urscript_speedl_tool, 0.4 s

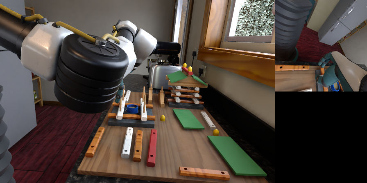R -79 212 621, 0 100 0, -85 0 53, 32, tips 15 23 124, 24 70 125, 7 71 125, -10 40 66, -21 39 60. Base. Camera 366, 2 28 96, 100 -6 0

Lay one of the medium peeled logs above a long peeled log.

speedl(in_tool([0.146, -0.008, 0.140, 0.01, 0.01, -0.82]), a=5)
rq_move(168)
set_thumb([0.000, 0.000, 0.000])
set_index([0.000, 0.000, 0.000])
set_middle([0.000, 0.000, 0.000])
set_ring([0.000, 0.000, 0.000])
set_little([0.000, 0.000, 0.000])
set_base([0.000, 0.000, 0.000])
